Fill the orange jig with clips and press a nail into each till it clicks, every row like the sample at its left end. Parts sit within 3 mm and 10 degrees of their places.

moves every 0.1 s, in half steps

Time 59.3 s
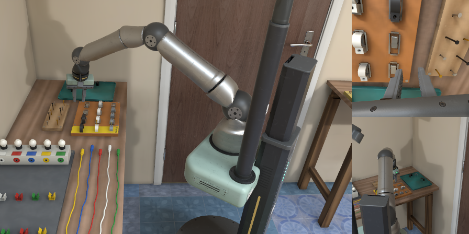C532 R406700590484597517406490467027e491604546

R459498586523480513500
R460498584524480511500
R462500585524480511500
R460498584524480511500
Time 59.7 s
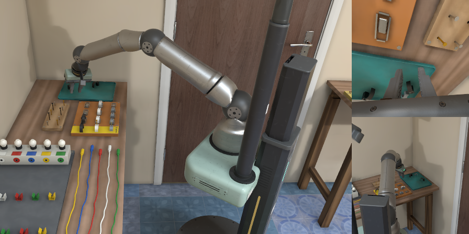C532 R397700608472591531414490451027e489612552

R460498584527480511500
R460500584528480509500
R459500581526482508500
R462502581526484508500
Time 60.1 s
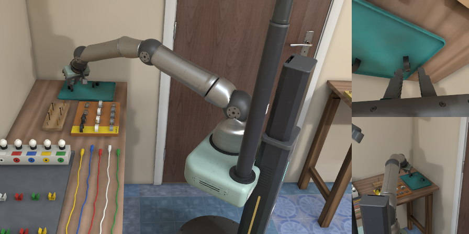C532 R388699627461582543422496437027e487624558

R470514562520486506500
R480522540512492503500
R490516518506496502500
hold
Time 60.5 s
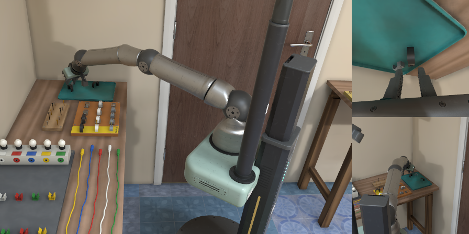C532 R385703634457577547426500433027e486636563

R500498500
hold
R500502500500500500503
R504504493497500498500
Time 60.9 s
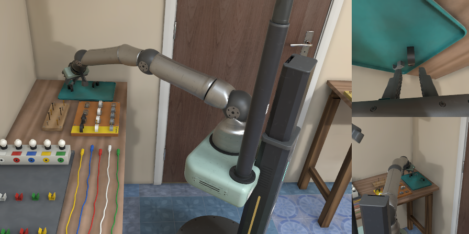C532 R385703634457577547426500433030e486636563

R506508487492498494500
R505516489490498493500
R503528495493498493500
R501532498
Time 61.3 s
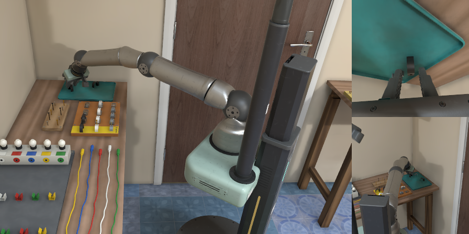C532 R386707632461582542427500432030e486639564

R498528503
R498518503
hold
hold
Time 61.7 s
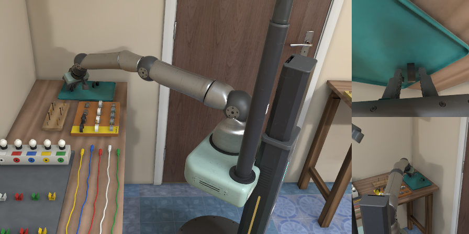C532 R386710633461582542427500432030e486644565

R498500499500500500477
hold
hold
hold
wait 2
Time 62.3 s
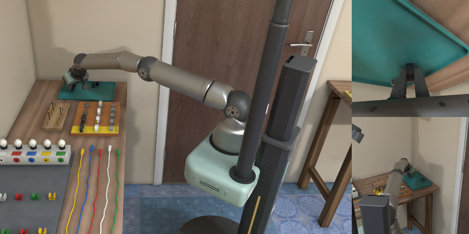C532 R385710633461582542427500432012e486644564

R504478493492510504500
R509460487483522508500
R513464477469538510500
R519486469459552514500
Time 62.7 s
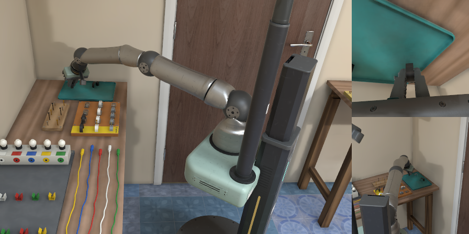C532 R387704630463585537417487446012e486638564

R521492466457558514500
R519492465456560511500
R518498466456562509500
R521498466457564507500
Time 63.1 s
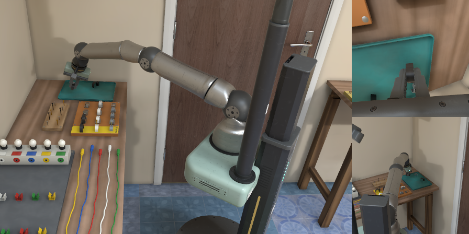C532 R391703622469592523405469496012e487634564

R521496466459564504500
R521498466461564500500
R521498466462566499500
R521496466463566497500
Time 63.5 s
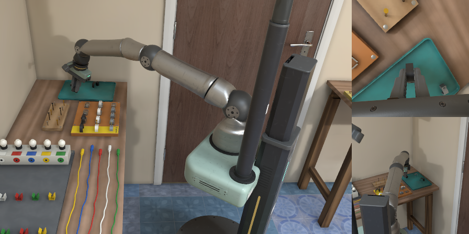C532 R396702614475596509418474551012e488632564

R521496466464566493500
R521496466465566491500
R521498466466568489500
R519494465468568486500
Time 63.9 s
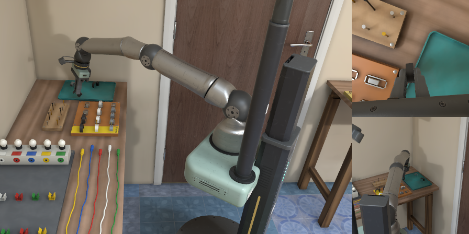C532 R400701607482598494454497589012e488631565

R519496465468566483500
R519498465469566481500
R520496467471568478500
R521496466472568474500
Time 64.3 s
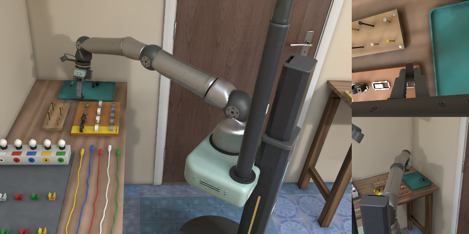C532 R405701599488597479505522597012e488632565

R521498466473566472500
R521498466474564470500
R519496465476564467500
R519496465478564465500
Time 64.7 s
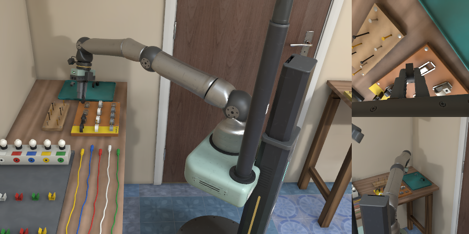C532 R409700591496593464557532576012e488634566

R519498465480562462500
R521498466479562459500
R521504466480560458500
R520508467482556459500
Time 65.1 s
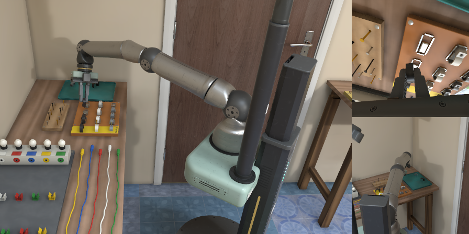C532 R413700584503587450592517535012e488635566

R515520474487544465500
R510528482492530476500e492518494
R504520491496514488500
R501506498498504496500
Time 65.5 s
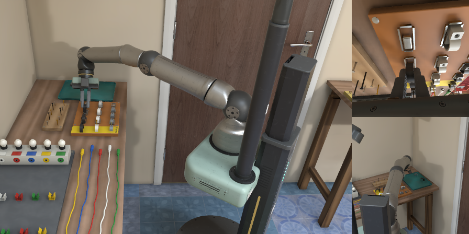C532 R416704580506582443599500511012e487638565

R500498500
hold
R500502500
R500508500
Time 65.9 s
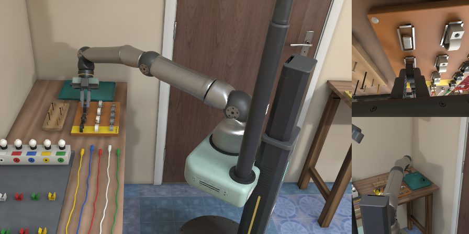C532 R416704580506582443599500511012e487639565

R500514500
R500516500
R500516500
R500514500
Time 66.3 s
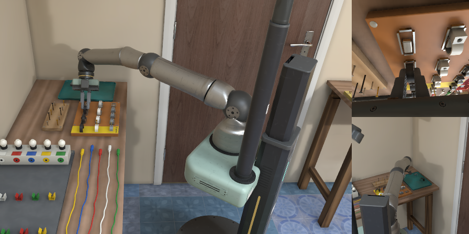C532 R416706580506581442599501511012e487641566

R500514500503500499500
hold
hold
R500508500
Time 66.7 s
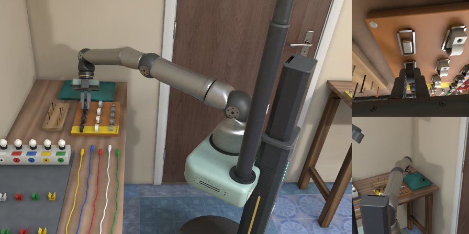C532 R416706580506581442599501511012e487641566

R500500500
R500494500
R500488500
R500490500
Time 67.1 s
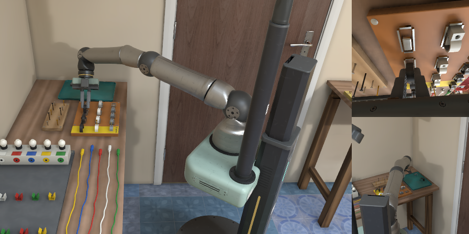C532 R416705580506582443599500511012e487639565

hold
hold
R499506502
R501512503
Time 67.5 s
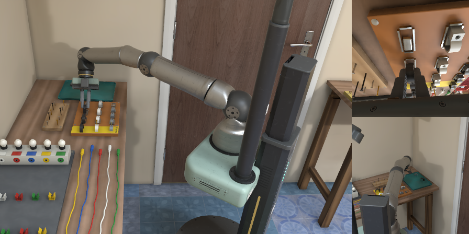C532 R416705580506582443599500511012e487639565

R501516503
R500514500
R500514500
hold
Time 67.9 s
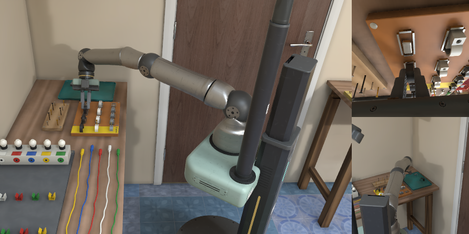C532 R416706580506581442599501511012e487641566

hold
R500506500
R500500500
R500494500
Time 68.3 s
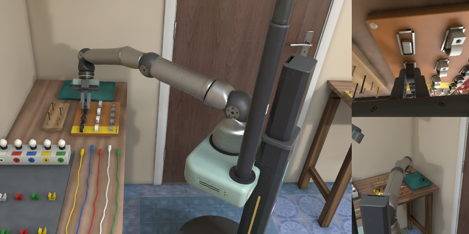C532 R416706580506582443599500511012e487640566

R500488500
R500490500
hold
hold
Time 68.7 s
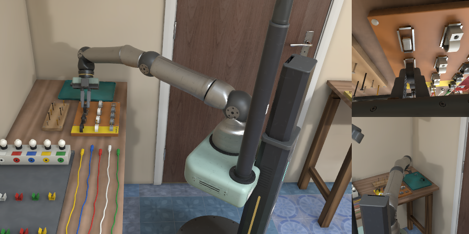C532 R416704580506582443599500511012e487639565

R500490500504486508500
R500482500511472519500
R499482497517458528500
R501490498520446531500
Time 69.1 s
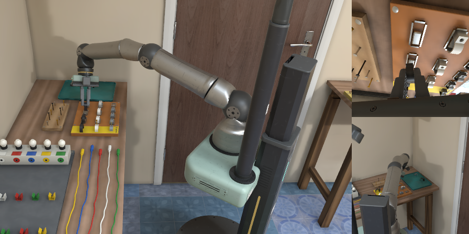C532 R416701580506588453592514536012e487630562

R501494498522440532500
R499496497523438530500
R499496497524438528500
R499498497525436524500
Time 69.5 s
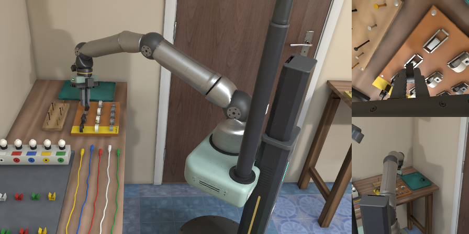C532 R416701579503596471560521577012e488616555

R500498500525434520500
R498500499525434517500
R501500498524434514500
R502498497525432510500
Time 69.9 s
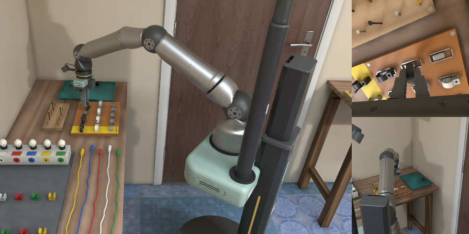C532 R416701579501600491512509599012e490608549

R501498498525432505500
R498500499527432504500
R499502497526434501500
R499500497527434496500e501480462
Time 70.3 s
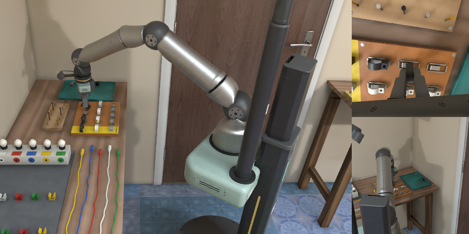C532 R416701578499599511461489591012e492602543

R501500498527434492500
R501500498528434490500
R501502498528434487500
R499502497528436483500
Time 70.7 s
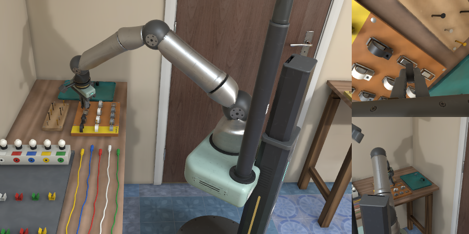C532 R416701578496595531420479556012e492599535

R499504497529438479500
R501504498530438477500
R501506498530440474500
R501508498528446473500
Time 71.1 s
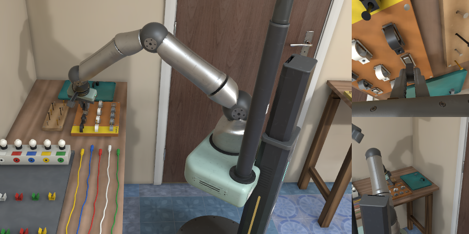C532 R416702577495587549401489509012e490599528

R500512500523456477500
R498512499517468482500
R500508500510482490500
hold
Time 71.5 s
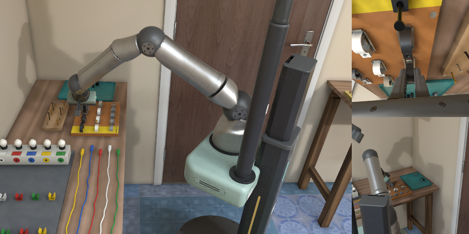C532 R416704577493582557401500488012e489601523

hold
hold
R498508499500502500500
R500516500
R500520500
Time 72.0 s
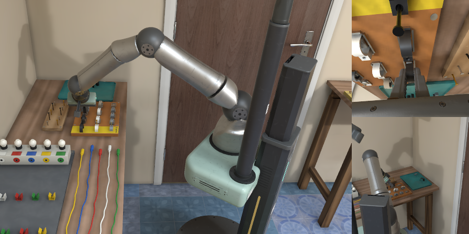C532 R416706577494582557401500489012e488602523

R500516500
hold
hold
R500502500500500500510
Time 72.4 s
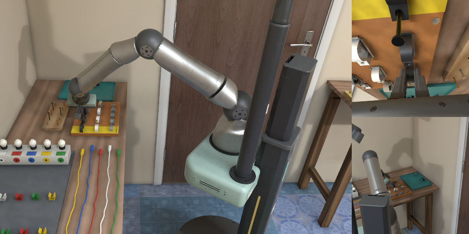C532 R416707577494582557401500489012e487603523

hold
R500500500
R500494500
R499474502
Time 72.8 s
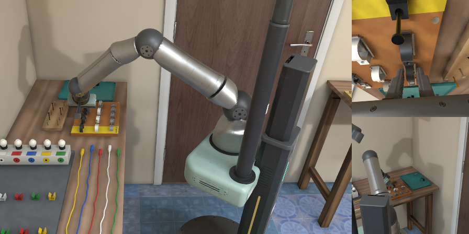C532 R416706577494582557401500489022e487603523

R499456512499502502511
R499460545499508504500
R499478579498512506500
R500492597496514507500
